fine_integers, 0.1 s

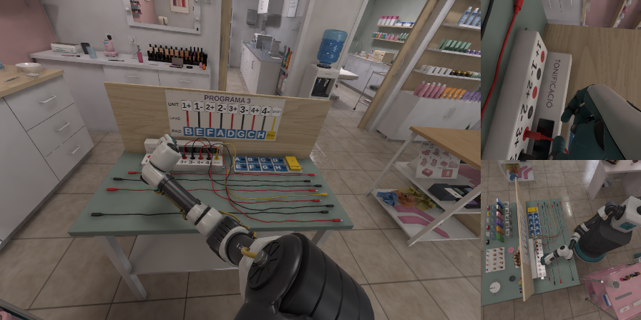R 587 -551 101, 4 -82 -58, 99 -3 10, 10, tips 17 29 106, 17 65 108, 7 43 70, -10 40 61, -22 39 55. Base. Head -62 34. Camera 95 -83 574, 31 -73 -61, -88 -46 11
58660,-55124,10061,16868,15625,-7710,1036,1656,2865,10633,1737,6529,10816,672,4275,6985,-1017,4023,6108,-2174,3912,5531,0,0,0,-10899,5930

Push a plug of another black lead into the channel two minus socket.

60183,-52187,10997,19627,15105,-5886,1028,1687,2891,10628,1723,6541,10811,573,4331,7308,-1017,4023,6508,-2174,3912,5831,-4,0,-3,-10894,5932
